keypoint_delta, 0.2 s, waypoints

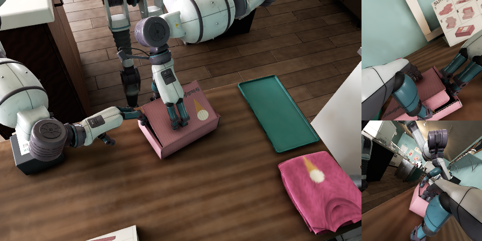R -144 770 461, 38 90 23, 76 -44 47, 99, tips 21 -2 153, 30 118 154, 5 118 155. L -9 730 508, 2 100 -2, -54 3 84, 91, tips 21 -2 153, 30 -112 155, 6 -114 154. Base. Camera 835, 4 84 55, 100 -4 0

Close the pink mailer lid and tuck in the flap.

R502506500504494506484512493t500500500i500499500m500491501 L500510501508501486492501511t500492501i499504500m500504501
